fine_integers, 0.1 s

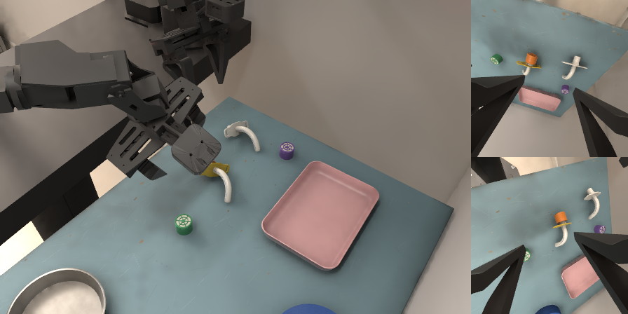R 404 30 937, 0 37 -93, 14 92 37, 66. L 353 175 958, 42 -14 -90, 9 99 -11, 66. Camera 716 -282 1391, -38 57 -73, 83 56 1
40359,3008,93667,-2122,-30550,-5949,6600,35281,17528,95840,858,26981,-1738,6600

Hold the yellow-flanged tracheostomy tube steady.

41668,4958,92168,-2513,-30061,-7743,6600,34997,15441,94122,990,25748,-2319,6600
